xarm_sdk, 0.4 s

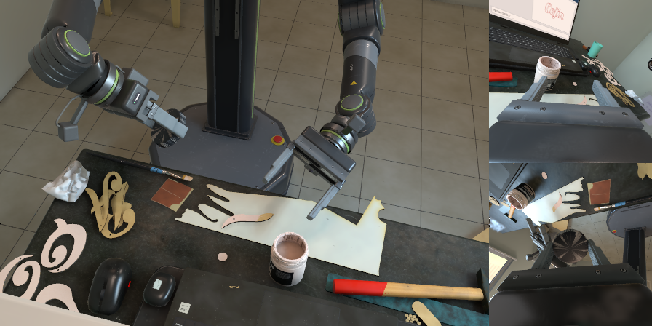R 621 76 199, -30 56 -77, -44 -80 -41, 66. L 631 302 100, 88 -42 -23, -34 -88 32, 90. Camera 1180 330 783, -65 -14 -74, -24 97 3
right.set_servo_cartesian([621.0, 75.6, 199.4, -151.9, 29.3, -14.3])
right.set_gripper_position(507)
left.set_servo_cartesian([631.2, 301.6, 100.4, 126.4, -66.8, 30.1])
left.set_gripper_position(693)

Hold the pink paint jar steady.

right.set_servo_cartesian([627.3, 68.8, 201.3, -159.9, 18.7, -8.5])
right.set_gripper_position(430)
left.set_servo_cartesian([642.3, 333.8, 80.2, 164.8, -76.8, -1.8])
